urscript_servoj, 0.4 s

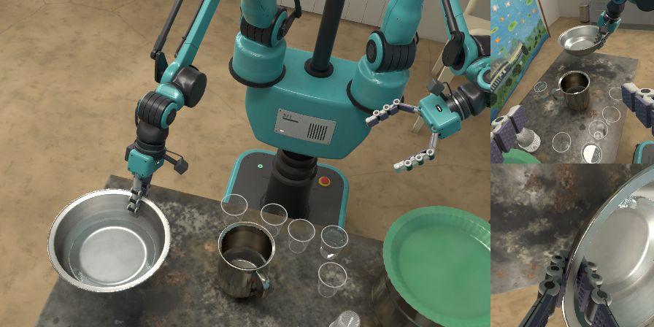R joints 15 31 131 1 67 88, 640 -338 172, 37 -9 -92, 90 -21 38, 10. L joints 25 0 113 61 85 95, 510 158 421, 45 -75 -49, -85 -53 3, 116. Torso joints 125. Camera 1423 -15 1312, -66 -7 -75, -22 97 10
servoj([0.2629, 0.5424, 2.2836, 0.0148, 1.1773, 1.5295]) # right
rq_move(232) # right
servoj([0.4433, -0.0013, 1.9739, 1.0628, 1.4848, 1.6526]) # left
rq_move(0) # left
set_torso([0.125])

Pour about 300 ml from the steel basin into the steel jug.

servoj([0.2224, 0.3571, 2.1697, -0.0411, 1.1412, 1.4636]) # right
rq_move(255) # right
